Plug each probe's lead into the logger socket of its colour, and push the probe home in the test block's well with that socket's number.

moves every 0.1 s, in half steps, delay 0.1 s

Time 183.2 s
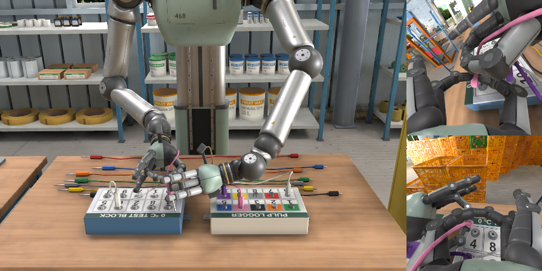C523 R469635495515524404401498484000t500493627i523578645m500503629r477578645e413606623 L472642495403522490502548588007t500515629i523408638m500490630r477406636e572571554

Rt500487501i500523485m500515501r500523485 Lt500489494i500507504m500516490r500507504
Rt500487502m500517502 Li500504502m500517489r500507504
Rt500489502i500511491m500514503r500511491 Li500505503r500507504
Lt500489493i500505502r500507504
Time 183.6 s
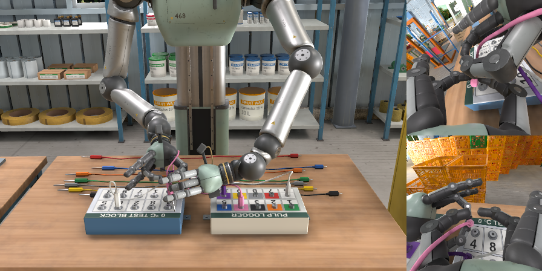C523 R469635495515524404401498484015t500483628i523600632m500516630r477600632e413606623 L472642495403522490502548588007t500515629i523415642m500490631r477415642e572571554

Ri500502498r500502498
hold
Li500503501r500502501
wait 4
R500498504
R497494518
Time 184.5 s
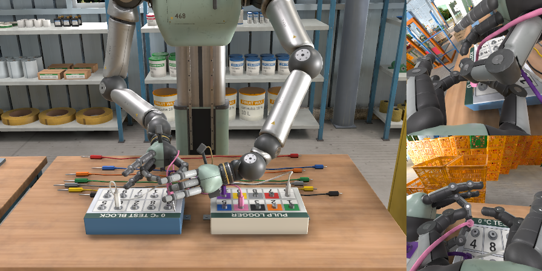C523 R469635495515524404401498484024t500478629i523603629m500520631r477603629e413606623 L472642495403522490502548588007t500515629i523422645m500490631r477421645e572571554

R493490534
R486486548
R472484555
R444486558
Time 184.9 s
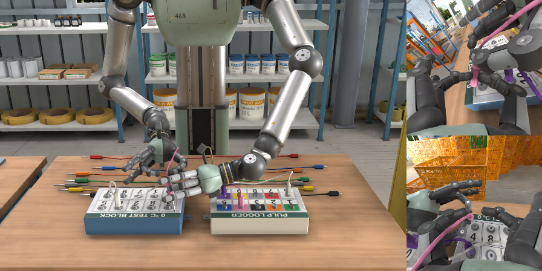C523 R468633501515524404401498484024t500478629i523603629m500520631r477603629e410606628 L472642495403522490502548588007t500515629i523422645m500490631r477421645e572571554

R420484557e421466547
R408480555e409454545
R407476549500500502500e409446539
R417474543506494508500
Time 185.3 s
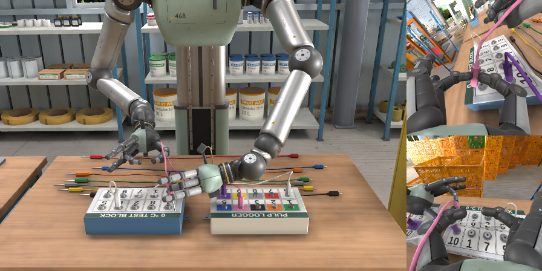C523 R455630511515524404401498484024t500478629i523603629m500520631r477603629e394599639 L472642496403522490502548588007t500515629i523422645m500490631r477421645e572571554

R433474536510486516500
R445476530515482522500
R451478528519480523500 L500496502
R453480527519480525500 L500484502504498502500
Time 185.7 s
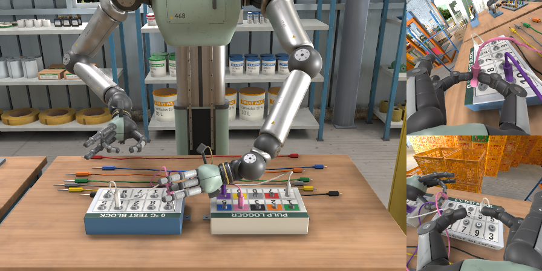C523 R437624521520532408404490475024t500478629i523603629m500520631r477603629e373583642 L472642495403522490502548588007t500515629i523422645m500490631r477421645e572571554

R451484528519478525500 L498472502510498502500
R451488528521478525500 L496468502516498501500
R451490528521478525500 L494472500522498503500
R451492530519478523500 L490478500524496503500
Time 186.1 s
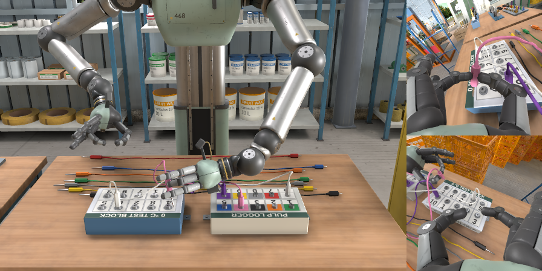C523 R427622526526550417412477458024t500478629i523603629m500520631r477603629e356559636 L471638496403522490500542591007t500515629i523422645m500490631r477422645e575569553

R451494530519478523500 L490482502524496503500t500488493m500519488
R453496528519478525500 L490486502524496503500
R453498528521480525500 L490492502524496503500
R451498528521480525500 L490496502524496503500
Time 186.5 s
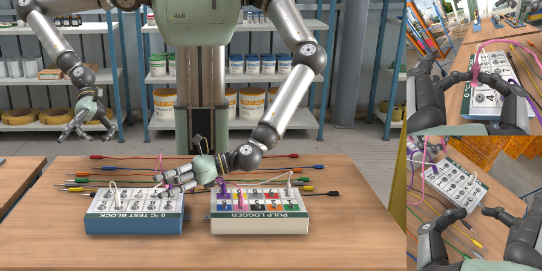C523 R416621532528566430425469441024t500478629i523603629m500520631r477603629e347532626 L468634495403521492497524597007t500515629i523422645m500490631r477422645e575568553

R451498528519478525500 L492498500524496503500
R453500527519478523500 L496502498520496501500
R453502529519480525500 L498502498516498501500
R451504530521480525500 L500502498512498502500
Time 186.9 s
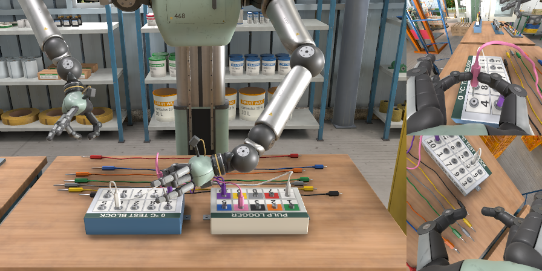C523 R405622538525580445442467426024t500478629i523603629m500520631r477603629e347512618 L466634495402521493494507600007t500515629i523422645m500490631r477422645e573570554

R455506527521478523500 L502500498506498502500
R455508527519478525500
R455512527519478525500 L502498502
R457516527521480525500 L502498502500500500500
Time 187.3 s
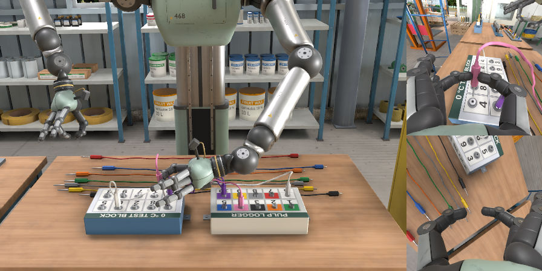C523 R394624544516591461461469413024t500478629i523603629m500520631r477603629e349504614 L466635494402520493493501600007t500515629i523422645m500490631r477422645e572571554

R459522527521480525500
R463530523519478525500e512502446
R471538519519480525500
R480546513519480525500
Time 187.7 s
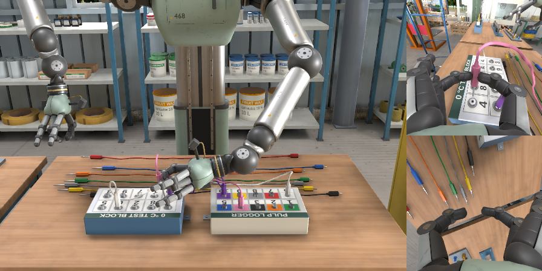C523 R385629549504597476481478405024t500478629i523603629m500520631r477603629e351504608 L466635494402520493493501600007t500515629i523422645m500490631r477422645e572571554

R490550506519480523500
R500550504515484518500
R504546504508490512500
R502536506e526520449
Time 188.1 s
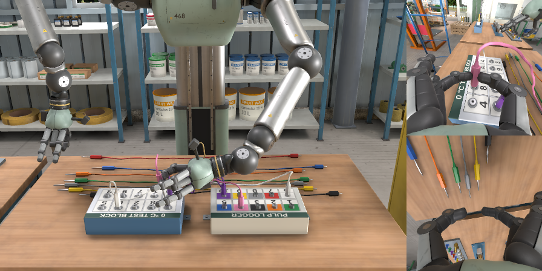C523 R382640551490599489497489401024t500478629i523603629m500520631r477603629e358505587 L466635494402520493493501600007t500515629i523422645m500490631r477422645e572571554

R500528504
R500514504500500500500
hold
hold
